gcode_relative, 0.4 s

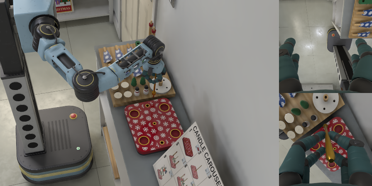R 494 -328 207, 11 15 -98, 84 -55 1, 2, tips 19 -6 131, 19 12 132, -19 5 131, -19 -6 131. L 402 254 320, 0 0 -100, 0 -100 0, 112, tips 19 66 131, 19 -66 131, -19 -66 131, -19 66 131. Base. Camera 125 -1450 1475, 17 63 -76, 97 -22 4

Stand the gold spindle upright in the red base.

T1 G91 G1 X-17.6 Y-83.7 Z-6.4 A-0.5 B0.1 C4.3 S0.0
T2 G91 G1 X0.0 Y-0.3 Z0.1
